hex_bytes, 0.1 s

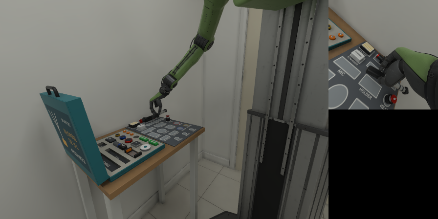R -65 274 905, 1 100 0, -86 1 52, 16, tips 14 30 124, 24 61 126, 6 62 125, -10 43 56. Base. Camera 1159, -2 27 96, 100 6 0

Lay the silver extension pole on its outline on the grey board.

7FC8888047C47FB839FB7800800800800800800800800800800800800800800800
